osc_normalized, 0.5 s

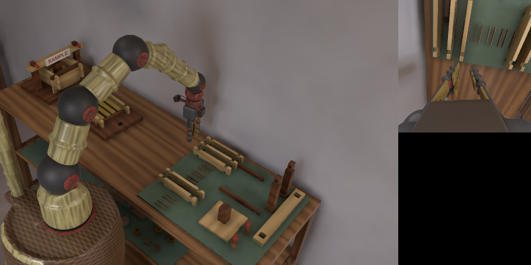R 670 -5 921, 0 1 -100, -98 -21 0, 28. Base. Camera -428 -868 2161, 60 45 -66, 64 -77 5

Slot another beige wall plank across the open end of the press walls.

[0.073, -0.602, -0.101, 0.011, 0.007, -0.309, 0.58, 0.000, 0.000, 0.000]
